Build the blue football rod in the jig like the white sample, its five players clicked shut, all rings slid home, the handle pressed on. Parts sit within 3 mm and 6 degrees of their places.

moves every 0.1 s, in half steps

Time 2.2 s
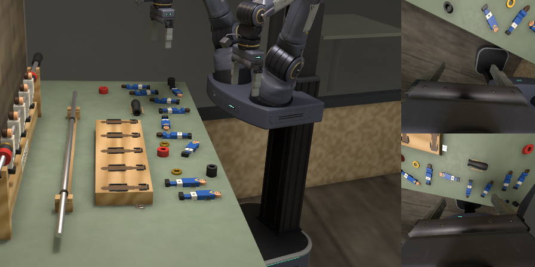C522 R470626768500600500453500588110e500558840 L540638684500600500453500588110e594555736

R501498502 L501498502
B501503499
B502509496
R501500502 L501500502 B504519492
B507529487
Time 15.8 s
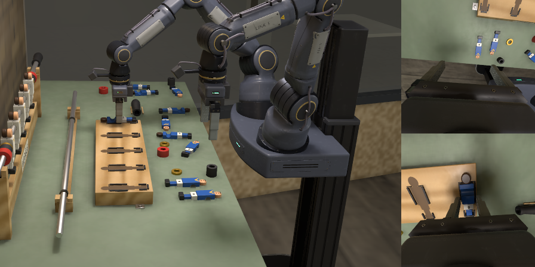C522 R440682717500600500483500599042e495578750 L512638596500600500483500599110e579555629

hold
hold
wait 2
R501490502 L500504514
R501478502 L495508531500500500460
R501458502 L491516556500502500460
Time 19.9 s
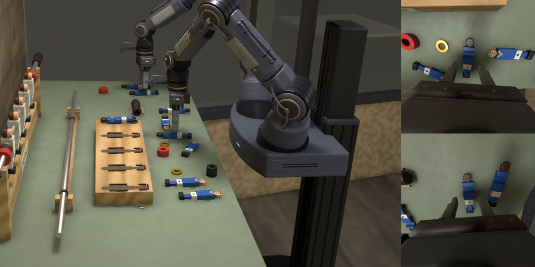C522 R451684822500600500471500596050e509578799 L488684714500600500494500600050e516574662

R504506499 L500510497
R506516501 L503520498
R506528501502502499500 L503532498500502500500
R506530501 L502536499
R503524500 L500528497
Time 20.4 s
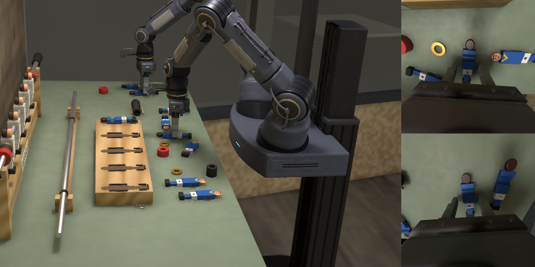C522 R451691823500600500472500596050e507581799 L487691714500600500495500600050e513577665

R503514500 L502516496
L503506498
hold
R502498499500500500460 L502498499500502500460
R502498499500500500460 L502498499500502500460
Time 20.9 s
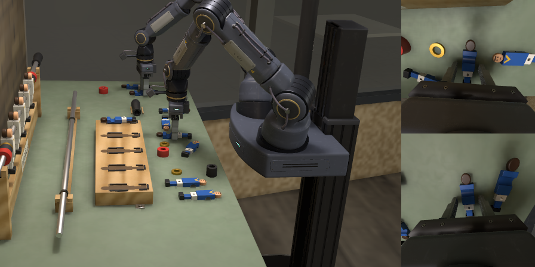C522 R451692823500600500472500596050e506582800 L487692714500600499495501600050e513578665

R503498498500500500460 L502498499501500502460
hold
R502498499
R502498499500500500460 L502500499500500500465
hold
hold
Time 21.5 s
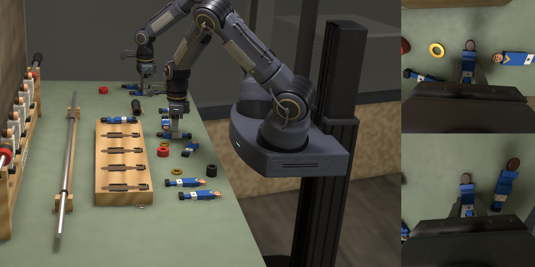C522 R452692823500600500472500596029e506582800 L487692714500600500495500600029e513577665

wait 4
R502488499 L503492498
R501476494 L503482498
R499460478 L500466497
R501450457 L500454493
R499446430498502501500 L494448477
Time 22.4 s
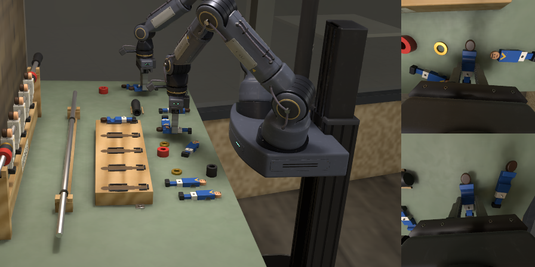C522 R451685819500600500472500596029e509577797 L487686714500600500495500600029e515574663

R498448404 L488450459499498498500
R495454383497502500500 L480460441499496498500
R494458371497504500500 L473468424498496501500
R494458367497504500500 L469476412497496502500
R496458367497502500500 L467478406e515496442
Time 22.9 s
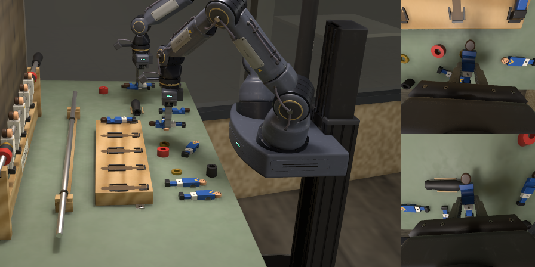C522 R449673788500600498474502597029e513568786 L481676697500600499492501600029e521570650

R496460370497502500500 L465480407497496500500e514500444
R495464369496504501500 L467480408496496501500e515500452
R496472370 L467482408496496501500
R495482369497502500500 L467484408
R495494366497504500500 L467492406497496500500
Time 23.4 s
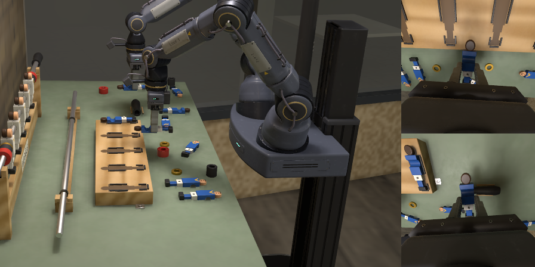C522 R448665754500600496477504597029e512565774 L471671673500600496490504599029e525570637

R495506366496504501500 L466498404496496501500
R494514367 L465502407497496502500
R495518366496502501500 L467504408497496502500
R496518363496504501500 L466506404496496501500
R495518369 L467508406496496501500
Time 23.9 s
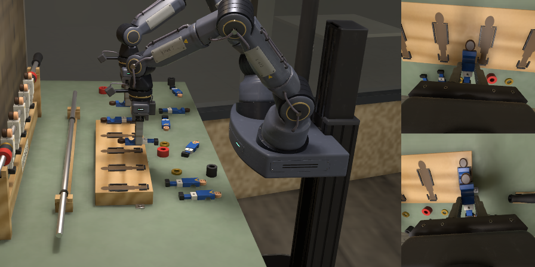C522 R446669718500600493480507598029e504569757 L462672647500600493486507599029e526573629

R493520370497504500500 L469510412
R494522381 L473512424498498501500
R498526404497502502500 L478516442497498500500
R499526430497502502500 L485518459
R499522464 L494516482498498501500
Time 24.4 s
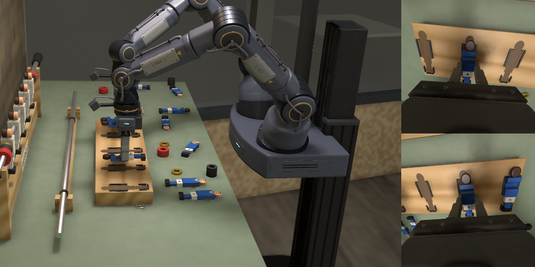C522 R445675691500600492482508598029e497578739 L455676630500600492484508598029e522578624

R501516487 L499512496
L501506502
R501500502
hold
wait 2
L502498503
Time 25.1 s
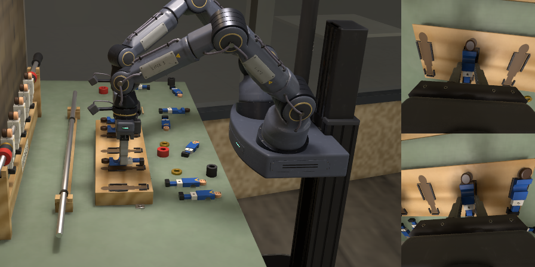C522 R444678687500600491483509598029e496580737 L455678628499600491483508598029e522579623

R502500506 L502498506
hold
hold
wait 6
R501506502 L500506503498502501500
R500514500 L498514501
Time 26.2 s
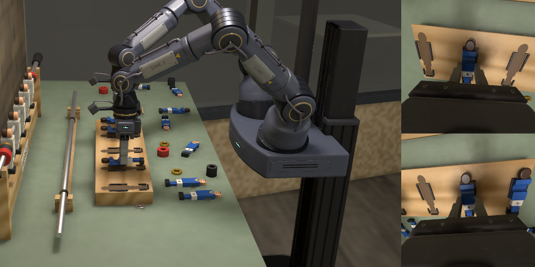C522 R444679688500600491483509598029e496580737 L454679628499600491483509598029e521579624

R500514500 L498514501
R503508500 L500506500
R507502503 L504502502
R508500504 L507500503
R503500505500500497500 L506498505500500497500
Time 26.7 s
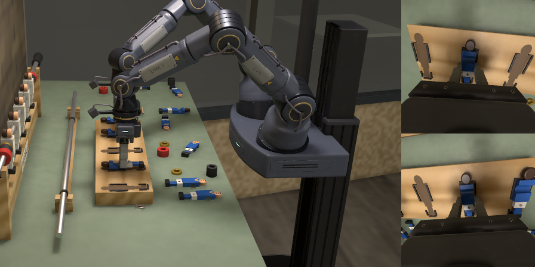C522 R445681688499600491483509598029e496581737 L454681628499600491484509598029e521580624

R502502506502500496500 L502500506502500496500
R502502503510500497500 L502502506510500497500
R502502503518500502500 L501502502517500503500
R501502502 L503502500514500502500
R500504500 L502502499
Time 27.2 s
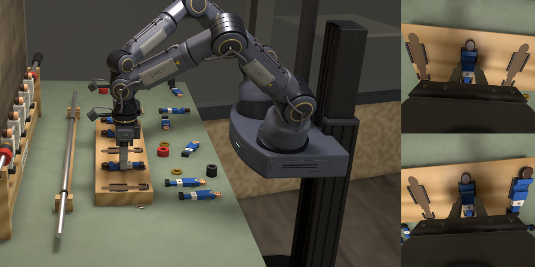C522 R445682688500600500483500599029e496583732 L454682629499600499484501599029e521582620

R501502502500500500500 L501502502
R501500502
hold
hold
R501500502500500500513 L501500502500500500513
hold
